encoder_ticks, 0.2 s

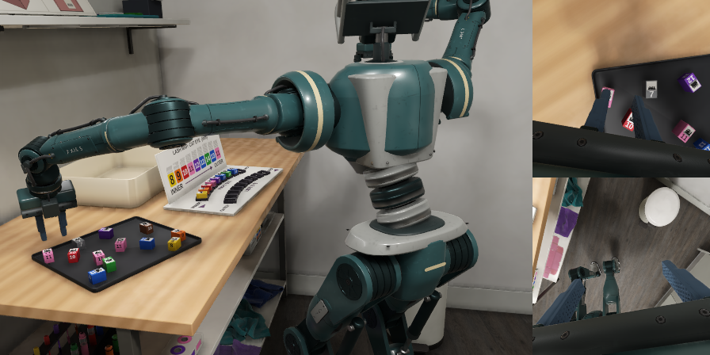R joints -21 137 33 98 -47 87 -150, 416 -296 1136, 0 0 -100, 0 -100 0, 110. L joints 71 106 -90 64 119 -63 -46, 253 747 888, 34 -1 -94, 5 -100 2, 31. Torso joints 356. Base. Camera -886 775 1314, 85 -43 -29, -46 -89 -4
1813,3605,2427,3169,1515,3042,339,110,2858,3258,1022,2777,3396,1334,1519,31,356,0,0,2048

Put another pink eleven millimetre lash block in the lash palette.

1813,3605,2426,3169,1515,3043,339,110,2866,3232,1001,2710,3419,1329,1459,31,356,0,0,2048
